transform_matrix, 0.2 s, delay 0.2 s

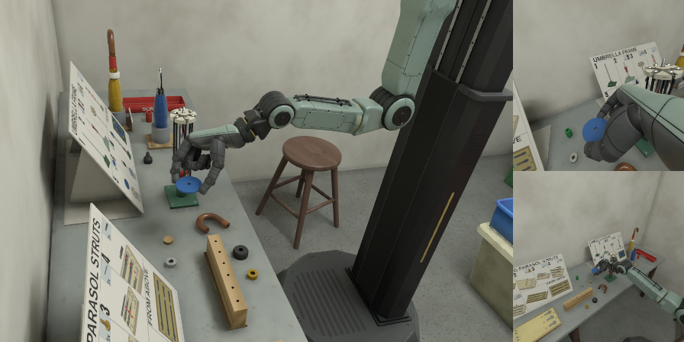R 623 93 169, 45 52 -73, 76 -65 1, 34, tips 20 18 149, 19 90 150, 8 52 78, -13 50 70. Base. Camera 759 895 757, -29 -78 -55, -96 27 12
matrix: 0.468 0.763 0.446 0.623 0.560 -0.647 0.518 0.093 0.683 0.007 -0.730 0.169; gripper: 0.034; thumb: 0.020 0.018 0.149; index: 0.019 0.090 0.150; middle: 0.008 0.052 0.078; ring: -0.013 0.050 0.070
base: 0.000 0.000 0.000

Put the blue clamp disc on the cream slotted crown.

matrix: 0.514 0.697 0.500 0.603 0.525 -0.717 0.459 0.060 0.678 0.026 -0.734 0.255; gripper: 0.020; thumb: 0.021 0.028 0.148; index: 0.021 0.080 0.149; middle: 0.008 0.053 0.076; ring: -0.013 0.051 0.068
